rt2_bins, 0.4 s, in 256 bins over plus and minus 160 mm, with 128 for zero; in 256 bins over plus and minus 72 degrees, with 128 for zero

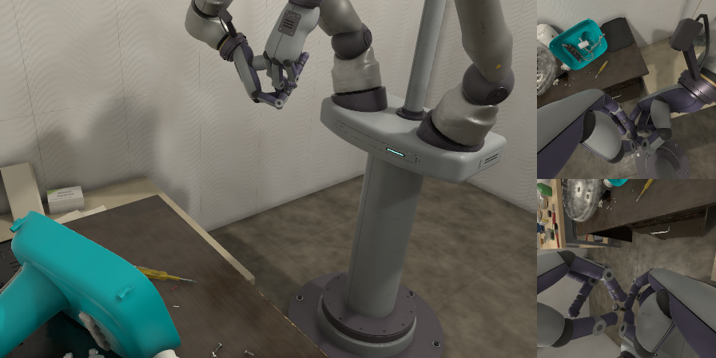R 461 38 1000, -68 73 -4, 40 33 -85, 0, tips 17 42 113, 24 56 114, 6 32 79, -11 28 71. L 490 38 1030, -53 -24 -81, -81 -12 57, 17, tips 16 -35 137, 24 -68 138, 5 -68 137, -11 -30 88. Camera 1171 747 1340, -58 -65 -49, -76 65 5

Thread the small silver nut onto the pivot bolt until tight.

0 128 128 128 128 128 128 255 128 128 128 128 128 128 128 128 128 128 128 128 128 128 128 143 132 151 215 128 128 128 128 128 128 128 128 128 128 128 128
